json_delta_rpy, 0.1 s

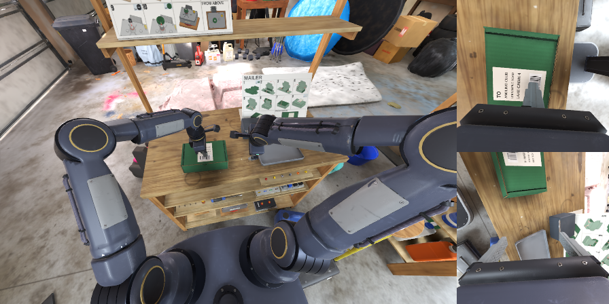R 453 -197 1061, 50 -4 -86, 85 -15 50, 110. L 515 4 967, -3 -13 -99, -100 8 2, 0. Base. Head -12 52. Camera 47 -16 1561, 61 -12 -79, -20 -98 0

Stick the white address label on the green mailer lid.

{"left": {"position": {"x": -0.5, "y": -0.4, "z": -3.7}}}
